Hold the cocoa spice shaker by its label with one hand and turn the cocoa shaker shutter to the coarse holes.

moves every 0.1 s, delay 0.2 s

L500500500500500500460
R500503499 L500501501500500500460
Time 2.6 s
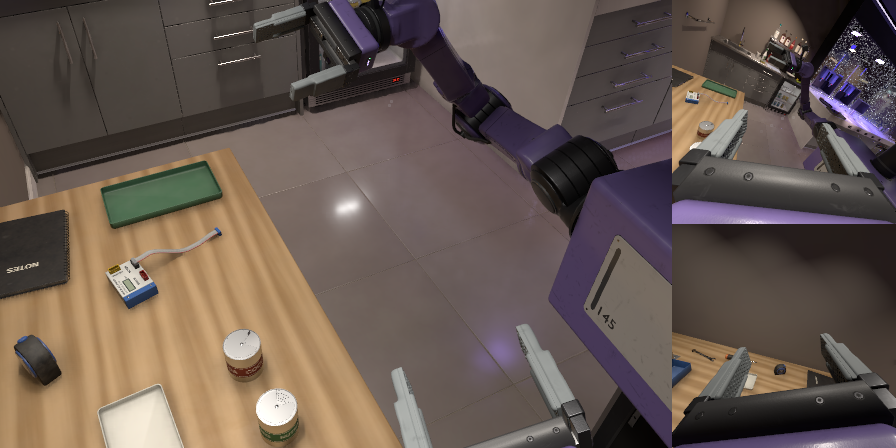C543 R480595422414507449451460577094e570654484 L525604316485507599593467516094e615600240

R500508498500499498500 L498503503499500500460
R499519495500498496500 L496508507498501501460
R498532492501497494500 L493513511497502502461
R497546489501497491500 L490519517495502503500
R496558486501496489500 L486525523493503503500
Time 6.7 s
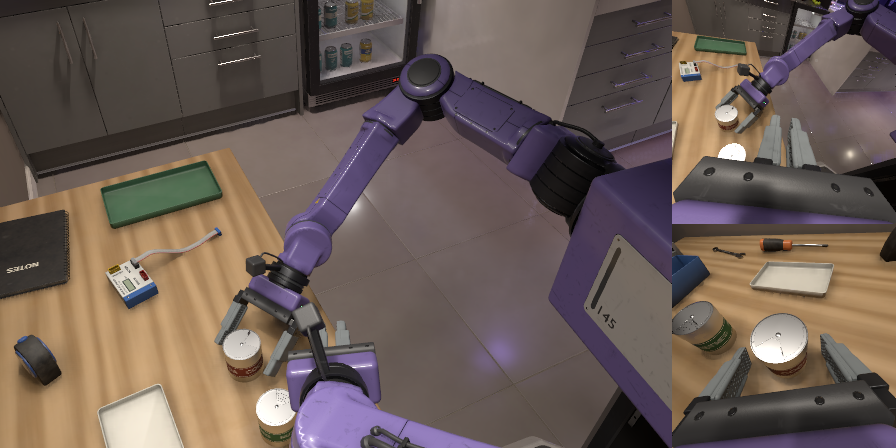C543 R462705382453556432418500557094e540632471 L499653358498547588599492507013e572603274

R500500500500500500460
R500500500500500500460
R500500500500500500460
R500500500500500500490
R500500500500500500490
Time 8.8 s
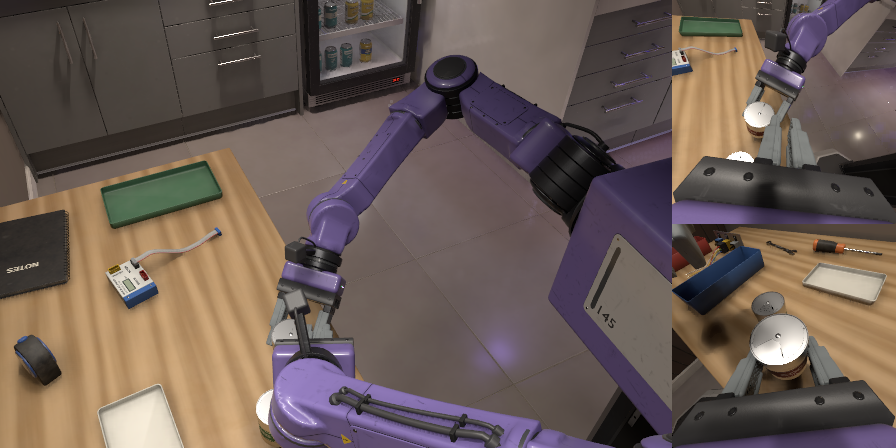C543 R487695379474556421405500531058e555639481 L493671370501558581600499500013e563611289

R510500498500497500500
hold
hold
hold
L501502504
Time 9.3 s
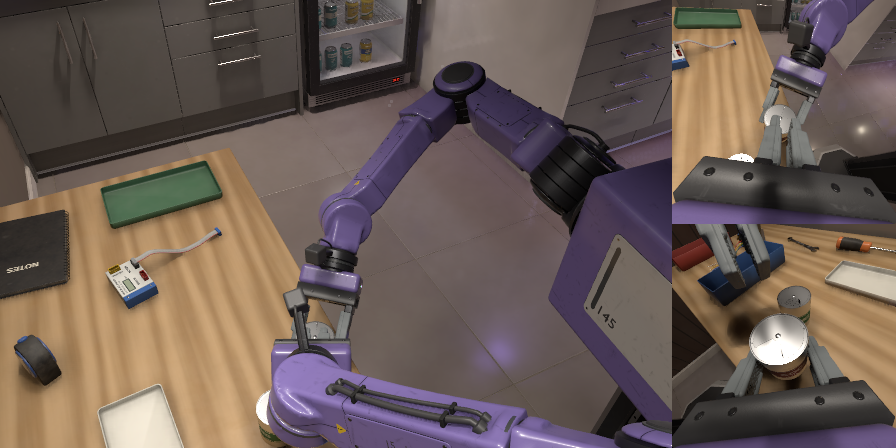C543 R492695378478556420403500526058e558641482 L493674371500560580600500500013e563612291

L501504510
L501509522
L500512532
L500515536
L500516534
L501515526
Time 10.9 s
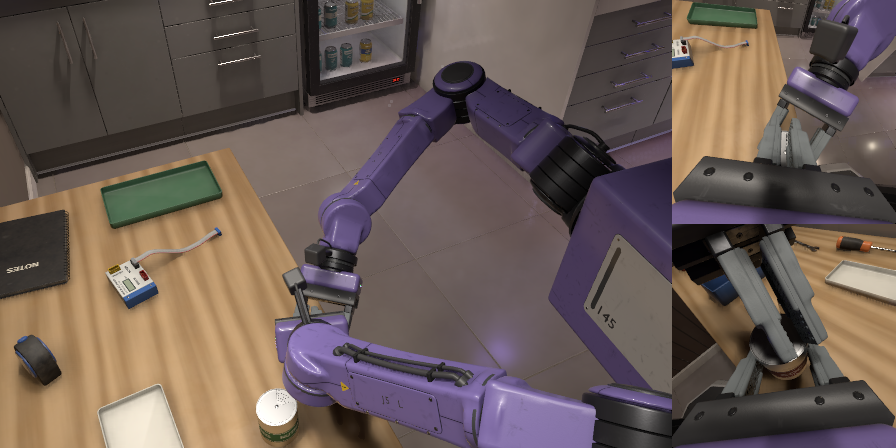C543 R492695378478556420403500526058e558641482 L488681386484560578598500520014e561613301

L491500488500477501500
L494499489500480501500
L495499490499484501500
L497499493500490500500
R500500500500500500500 L498499496
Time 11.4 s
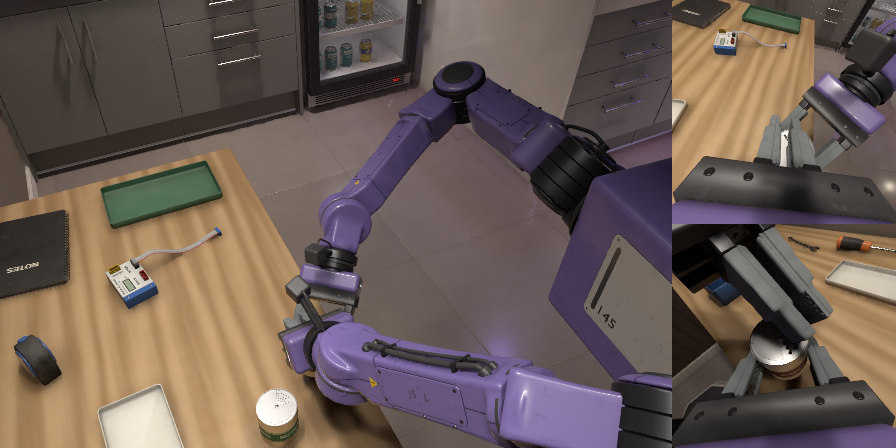C543 R492695378478556420403500526058e558641482 L485681382461560570587500549014e564607299

L501498499500498500500
L505497502
R501500501 L507494501
L508492497
L510488488
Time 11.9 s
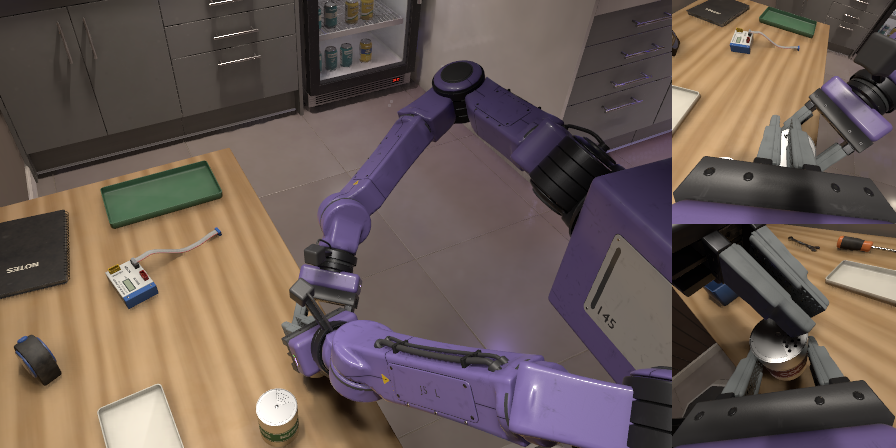C543 R492695378479556420403500526058e558641482 L485681381456560567584500555013e565605298

L514486480
L518485473
L520486472
L517489476
L512492483
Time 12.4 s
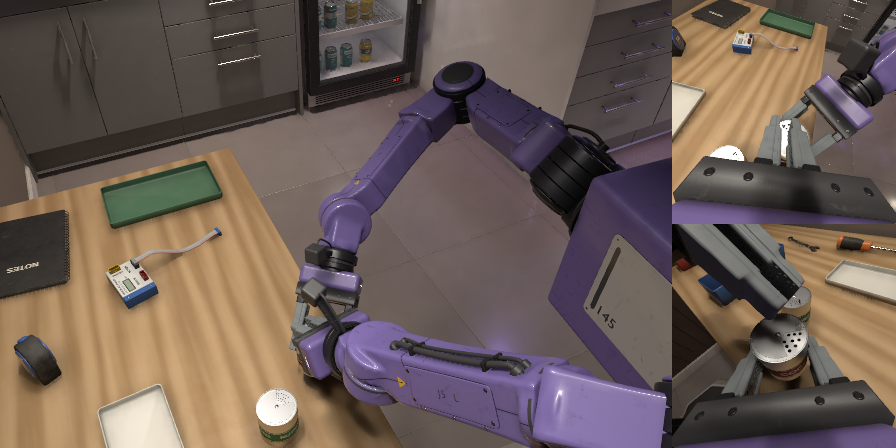C543 R492695378479556420403500526058e558641482 L490676375456560567583500555013e569599290

L507496490
hold
hold
hold
hold
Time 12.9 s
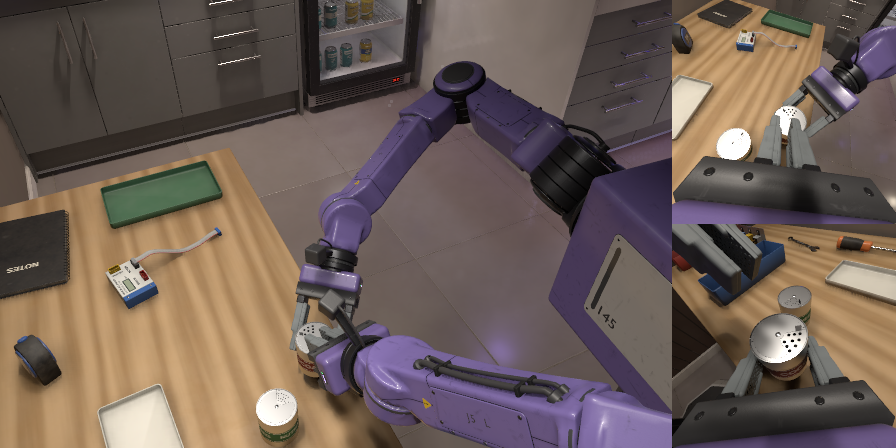C543 R492695378478556420403500526058e558641482 L494674370456560567584500555013e572596286

R495500501500501500500 L501497498
R488500502500503500500 L503494495
R475500503499508500500 L507486489
R461499505499512501500 L511478484500500500540
R447499506498516501500 L514468478500500500540
R438501508499519501500 L516461475500500500540
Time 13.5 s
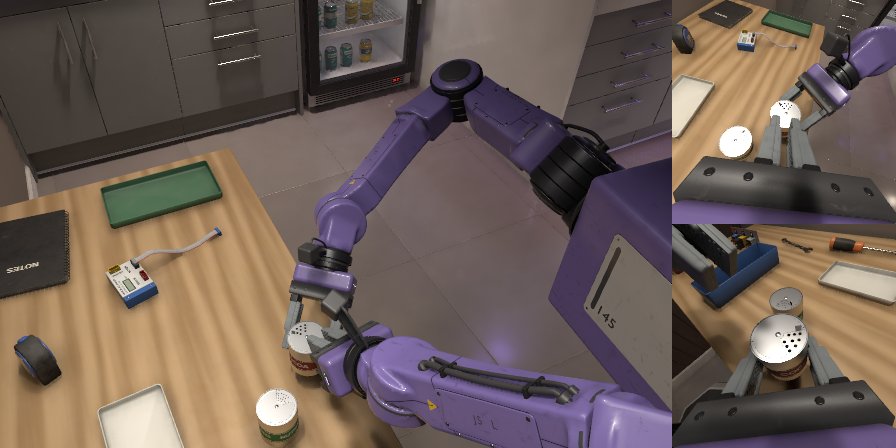C543 R486695379474555421405501532058e555638481 L495670367456560567584500555031e574594284

R439509509498520501500 L516461476500500500540
R447518508499519501500 L515465479500500500523
R464524506499515501500 L511473484
R479524504499510501500 L508481489
R492520502 L504489494
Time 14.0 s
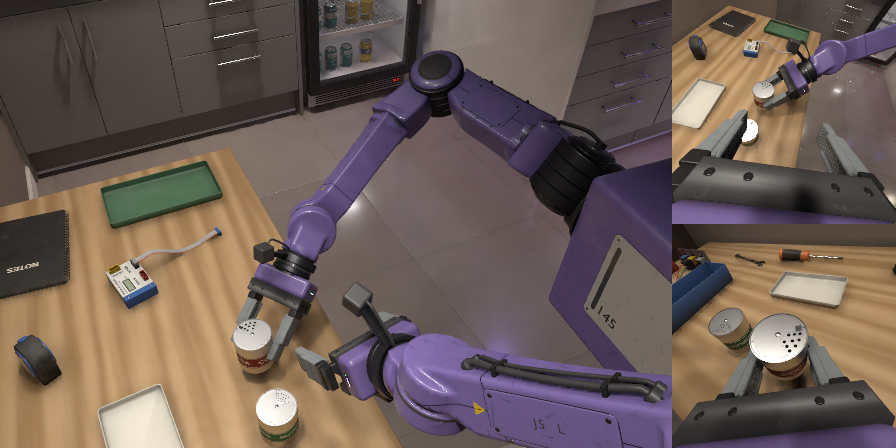C543 R464699382455554428415501553058e543632473 L501657358456560567583500555094e586583280

R497515502
R500508501500501501500
R500504501
R500501500
hold
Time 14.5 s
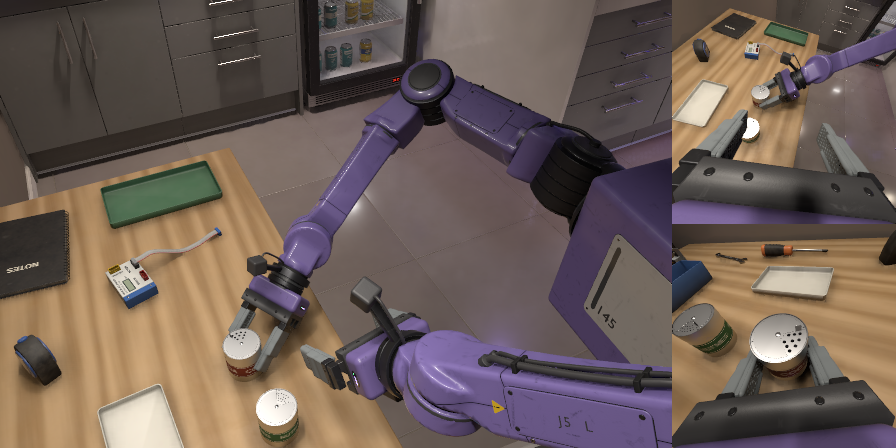C543 R462705382451553430418500557058e542635472 L502654357456560567584500555094e588582279

hold
R500500500500500500536
hold
hold
hold
R501499500
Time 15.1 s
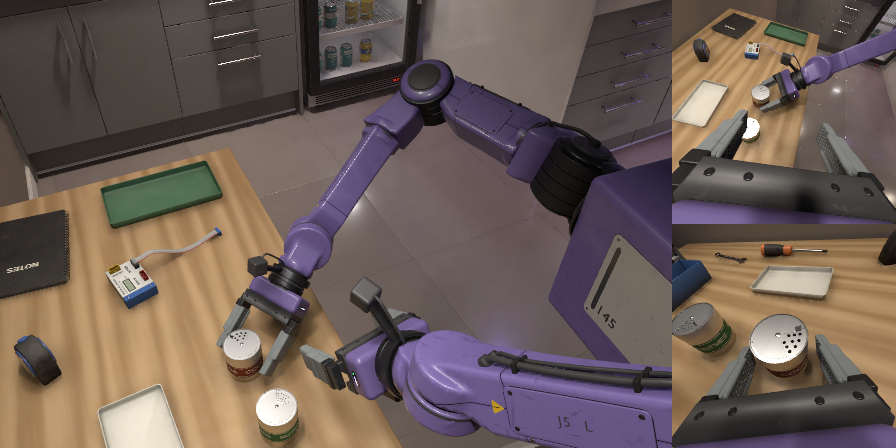C543 R462705382451553430418500557094e542635472 L502654357456560567584500555094e588582279

R502497503
R505494507
R509487515
R512479522
R508467528
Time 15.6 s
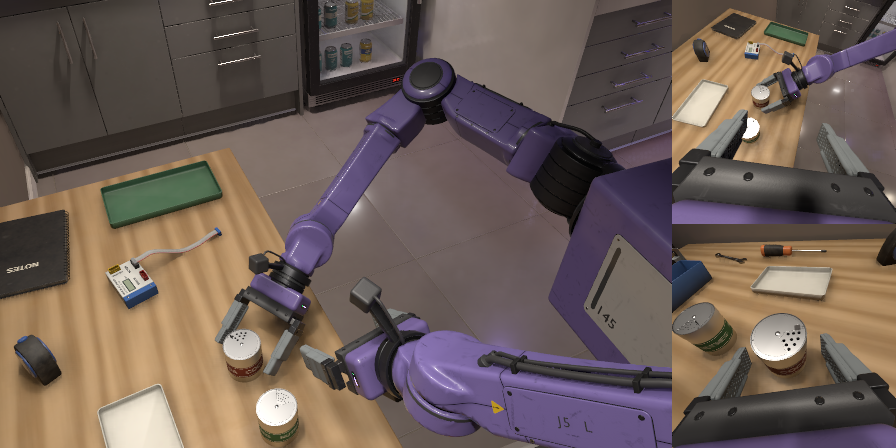C543 R463704384451553431418500557094e544635473 L502654357456560567584500555094e588582279

R502458530
R492451528
R484449526
R479452522
R479458518
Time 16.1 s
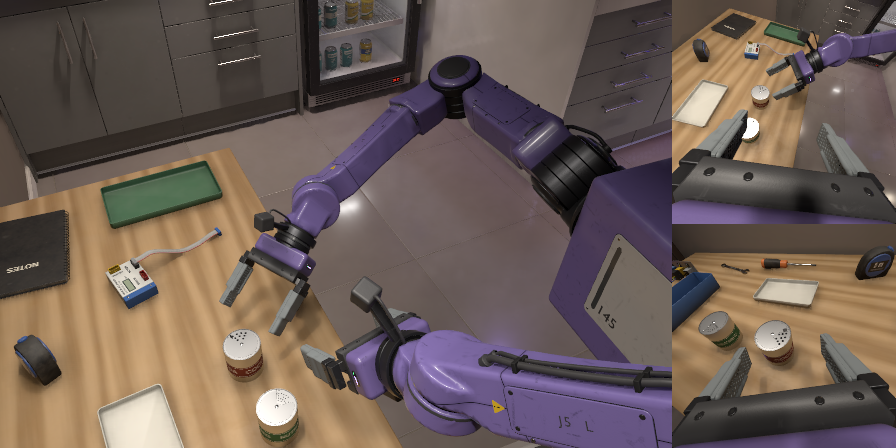C543 R463688395451553430418500557094e556639481 L502654357456560567584500555094e588582279

R483468512
R489478508
R494487504
R497494502
hold
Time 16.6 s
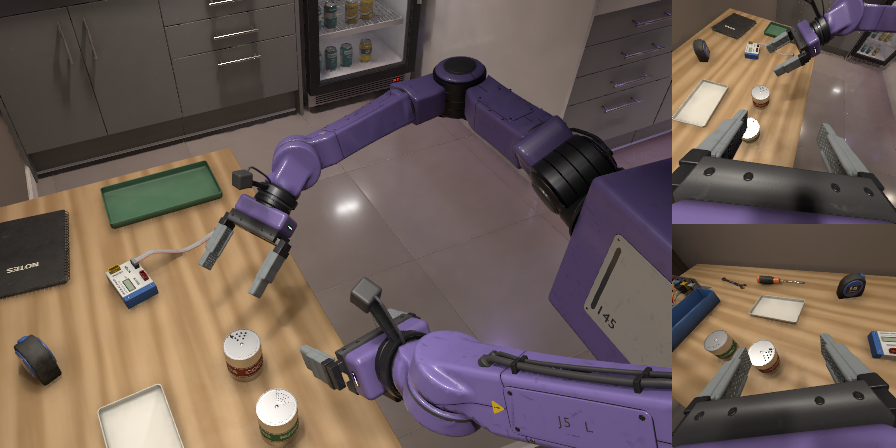C543 R457676400451553430418500557094e556638481 L502654357456560567584500555094e588582279

hold
hold
hold
hold
hold
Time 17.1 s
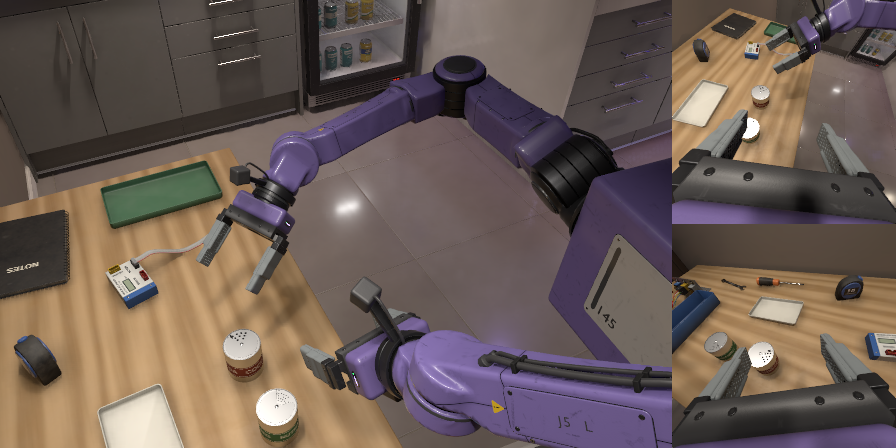C543 R457675400451553431418500557094e556637481 L502654357456560567584500555094e588582279

hold
hold
hold
hold
hold
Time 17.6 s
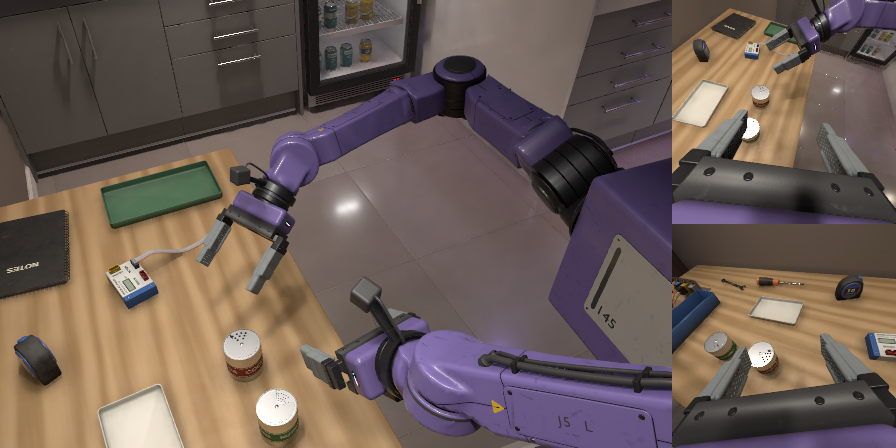C543 R457675400451553431418500557094e556637481 L502654357456560567584500555094e588582279

done
